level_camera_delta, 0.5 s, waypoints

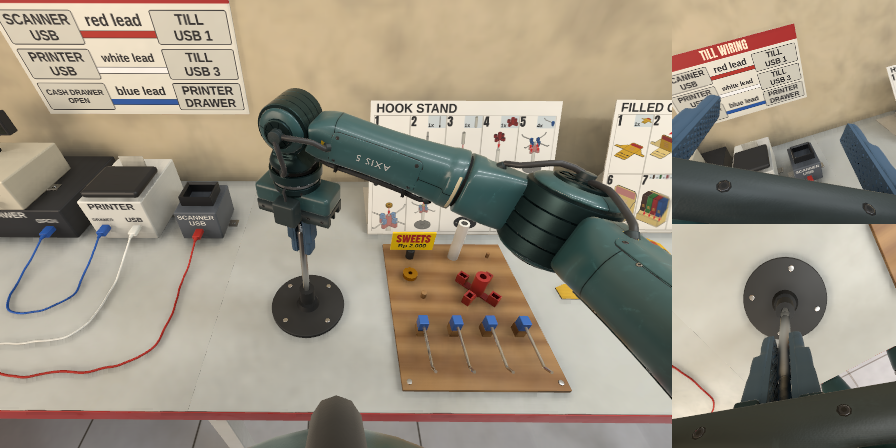R -52 375 368, 0 100 1, 92 1 -39, 11. L -362 97 275, 18 7 98, 88 43 -19, 110. Base. Head 0 42. Camera 542, 0 67 74, 100 0 0

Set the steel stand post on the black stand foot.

R501498496499608503489 L501499499500500500500 B500500500 E501500
